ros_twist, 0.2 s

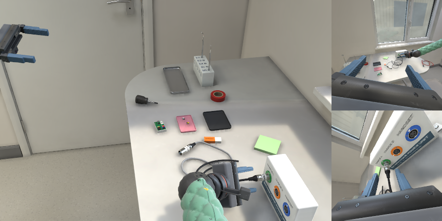R 764 -612 893, 84 -38 -39, -54 -46 -71, 47. L 688 58 1166, 43 -90 -7, -88 -40 -27, 110. Camera 84 -756 1610, 69 42 -59, 52 -85 0

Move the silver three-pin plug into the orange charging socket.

right_twist: {linear: {x: 0.053, y: -0.024, z: -0.021}, angular: {x: 0.00, y: 0.00, z: 0.00}}
right_gripper: {position: 0.047}
left_twist: {linear: {x: 0.000, y: 0.000, z: 0.000}, angular: {x: 0.00, y: 0.00, z: 0.00}}
left_gripper: {position: 0.110}
